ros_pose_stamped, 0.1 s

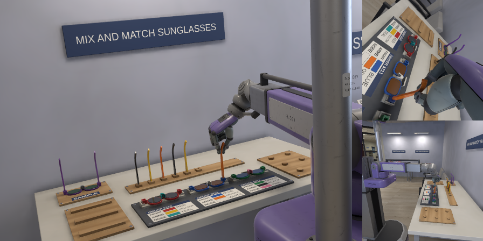R 672 -21 123, 14 0 -99, 18 98 2, 0, tips 15 42 121, 17 55 121, 7 33 70, -8 29 64, -17 31 56. Base. Camera -443 560 534, 91 -36 -22, -39 -92 -10
pose: {position: {x: 0.6722, y: -0.0213, z: 0.1226}, orientation: {x: 0.093, y: 0.993, z: 0.004, w: 0.072}}
gripper: {position: 0.0000}
thumb: {thumb_x: 0.0151, thumb_y: 0.0415, thumb_z: 0.1211}
index: {index_x: 0.0174, index_y: 0.0551, index_z: 0.1208}
middle: {middle_x: 0.0069, middle_y: 0.0327, middle_z: 0.0700}
ring: {ring_x: -0.0075, ring_y: 0.0290, ring_z: 0.0641}
little: {little_x: -0.0169, little_y: 0.0308, little_z: 0.0565}
base: {forward: 0.0000, left: 0.0000, turn_left: 0.000}

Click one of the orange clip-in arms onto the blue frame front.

pose: {position: {x: 0.6718, y: -0.0215, z: 0.1198}, orientation: {x: 0.093, y: 0.993, z: 0.004, w: 0.072}}
thumb: {thumb_x: 0.0212, thumb_y: 0.0687, thumb_z: 0.1060}
index: {index_x: 0.0216, index_y: 0.0294, index_z: 0.1083}
middle: {middle_x: 0.0069, middle_y: 0.0326, middle_z: 0.0704}
ring: {ring_x: -0.0078, ring_y: 0.0290, ring_z: 0.0635}
little: {little_x: -0.0165, little_y: 0.0309, little_z: 0.0572}
